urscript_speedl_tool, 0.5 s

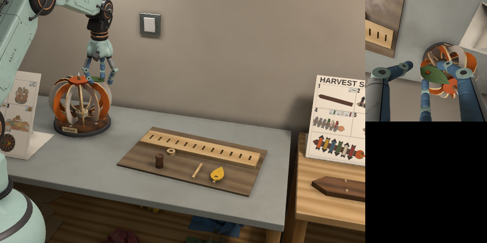R -276 595 1497, -3 100 5, -88 -5 48, 51, tips 0 -39 147, 30 16 149, -25 12 152. Base. Camera 831, 1 45 89, 100 -3 0

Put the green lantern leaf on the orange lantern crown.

speedl(in_tool([-0.046, 0.194, -0.027, -0.01, -0.02, -0.54]), a=5)
rq_move(168)
set_thumb([0.000, 0.000, 0.000])
set_index([0.000, 0.000, 0.000])
set_middle([0.000, 0.000, 0.000])
set_base([0.000, 0.000, 0.000])
